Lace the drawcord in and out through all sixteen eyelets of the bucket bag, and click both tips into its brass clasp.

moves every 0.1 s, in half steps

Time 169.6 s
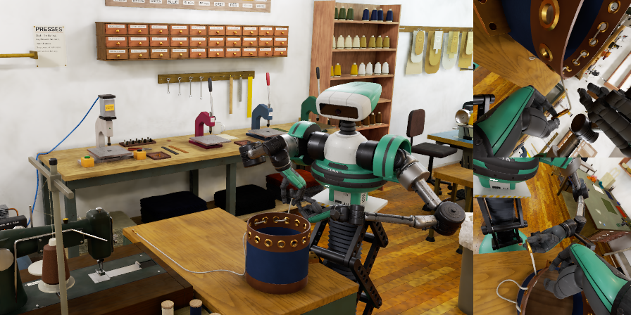C515 R549649672480597510598521494008t515531624i515563625m506544574r490541566l478539560e518624740 L562656691439454565550415486000t516463624i516444625m506455563r490458556l478459551e688660663

R510464517490460510500e499454502 L500466480461536505500
R511466516493460510500e501452506 L499468479461536505500
R511466516493462510500e501444508 L496472479462538507500
R512470514493460510500e504454505 L493478477464538508500
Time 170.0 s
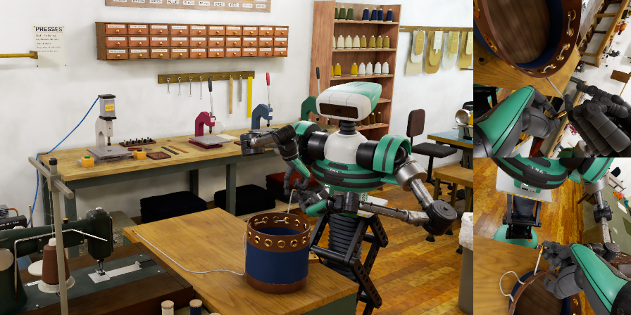C515 R552641675470595495592530524008t515531624i515563625m506544574r490541566l478539560e518613741 L563649686465477591552415498000t516463624i516444625m506455563r490457556l478458551e675657657

R512474514493460510500e504454508 L487482475465538506500
R512480514494460511500e504464505 L483486472465540506500
R512480514493460512500e506458509 L481486473465540506500
R514492515494460511500e504468508 L481496473467540507500
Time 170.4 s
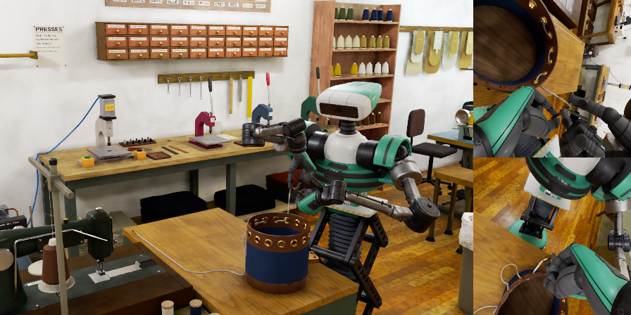C515 R554637677467593482580538546008t515530624i515563625m506544574r490541566l478539560e519605743 L561647681490497599556418503000t516463624i516444625m506455563r490457556l478458551e657653652

R512494514494458511500e504470508 L481494473468542509500
R511506516496456512500e502474511 L482504471471544508500
R508518516496458512500e498486509 L485512471476542509500
R505524514496462512500e495498506 L489516474481538508500
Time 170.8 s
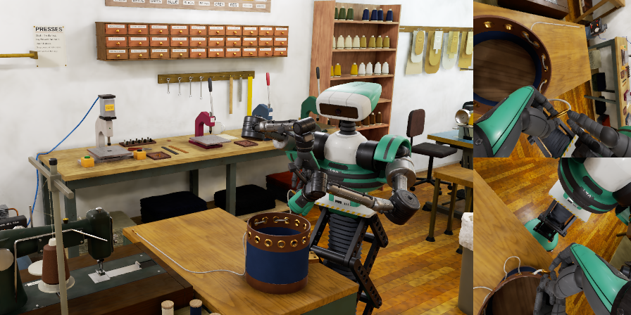C515 R556637680467588466556547568008t515530624i515563625m506544574r490541566l478539560e519599745 L558649674524521595563422501000t516463624i516444625m506455563r490457556l478458551e640645651

R499526504498472509500 L493514482486528505500
R497526498499484504500 L497508490492516504500
R493526492
R493524490
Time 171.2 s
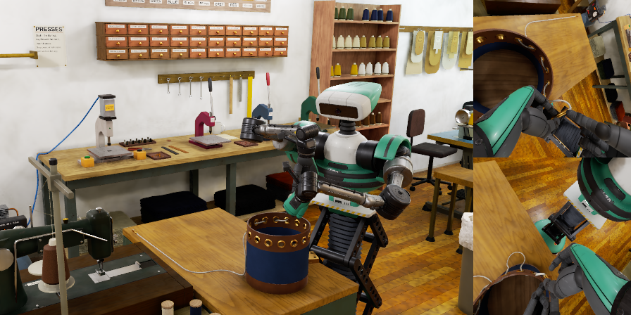C515 R555643679468586461543550575008t515530624i515563625m506544574r490541566l478539560e518601745 L558651671536528589565424497000t516463624i516444625m506455563r490457556l478458551e634642652

R496516492
hold
hold
hold
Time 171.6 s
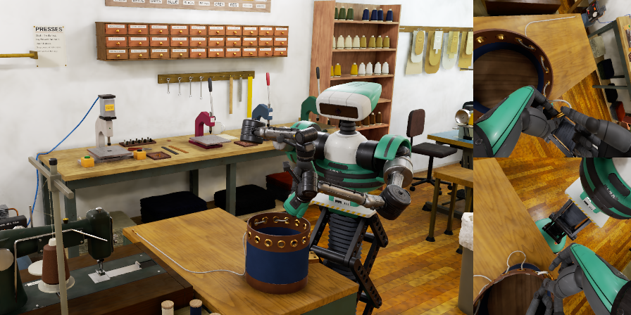C515 R555645678468586461544550575008t515530624i515563625m506544574r490541566l478539560e518603745 L558651671536528589565424497000t516463624i516444625m506455563r490457556l478458551e634642652

hold
Rt500503500i500499501
Rt500505500i500497501
R497500500t500505500i500496500
Rt500505500i501494500
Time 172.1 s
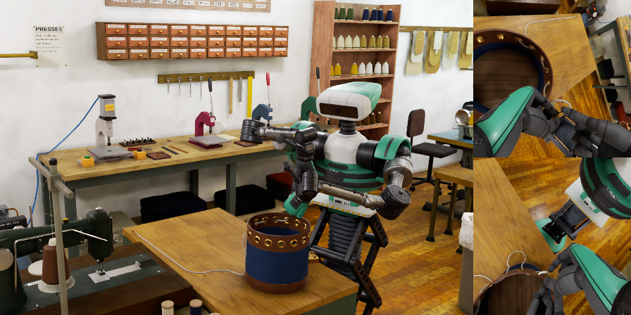C515 R555645678468586461544550575003t515534624i515561626m506544574r490541566l478539560e518603745 L558651671536528589565424497000t516463624i516444625m506455563r490457556l478458551e634642652

Rt500504500i501494500
Rt500504500
Rt500501499i500498499
Rt501506498i501494498m500500499r500500499l501501499
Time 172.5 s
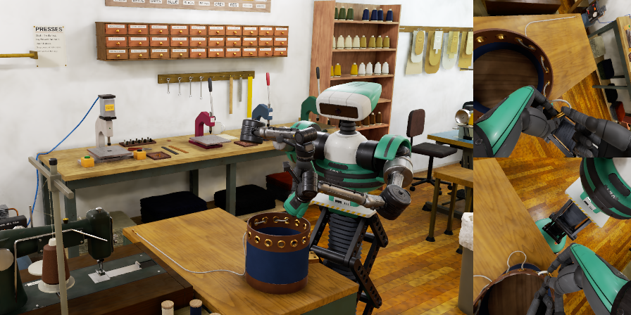C515 R555645678468586461544550575000t515536625i516557626m506544574r490541566l478539560e518603745 L558651671536528589565424497000t516463624i516444625m506455563r490457556l478458551e634642652

Rt501510496i501490496m500500497r500500497l501500497
hold
Rt501510497m500500497r500500497l501500497
Rm500500497r500500497l501500497
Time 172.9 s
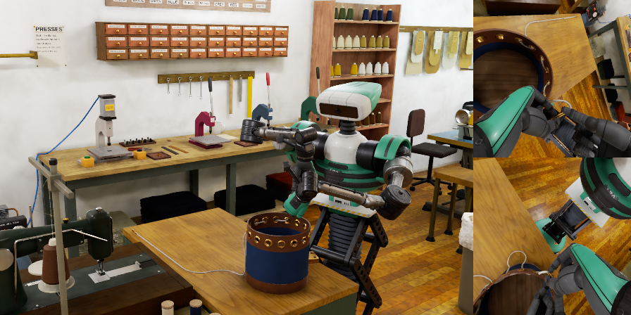C515 R555645678468586461544550575000t515537624i516556625m506544571r490541563l479539557e518603745 L558651671536528589565424497000t516463624i516444625m506455563r490457556l478458551e634642652

Rm500500497
Rt501510497m500500497r500500497l500500498
Rm500500497r500500497l500500498
hold
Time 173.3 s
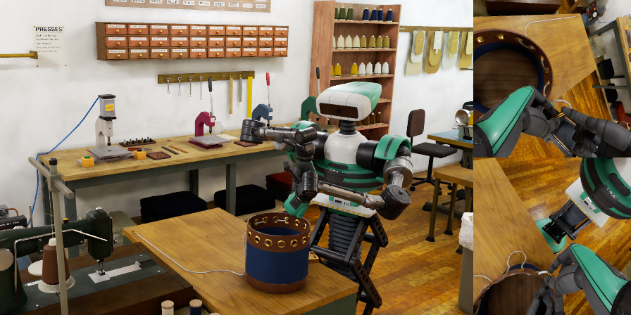C515 R555645678468586461544550575000t515537624i516556625m506544568r490540560l479539554e518603745 L558651671536528589565424497000t516463624i516444625m506455563r490457556l478458551e634642652

Rm500500497r500501497l500501498
hold
hold
Rm500501498r499501499l500501499 Lt501494498i501505498
Lt500499500i500501500
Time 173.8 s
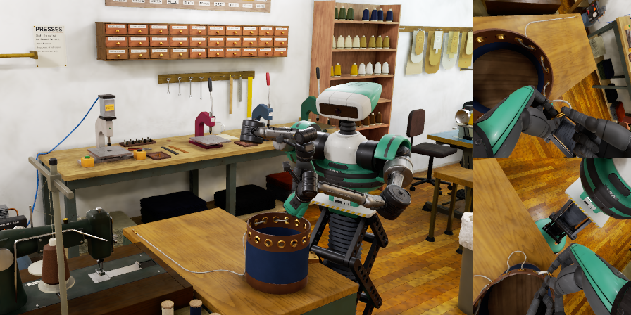C515 R555645678468586461544550575000t515537624i516556625m507544565r491541557l479540552e518603745 L558651671536528589565424497000t516463624i516444625m506455563r490457556l478458551e634642652

Lt500501500i500499500
Rm500500499r500501499l500501499 Lt500502500i500499500
Lt500502500i500498500
Lt500503500i499497500
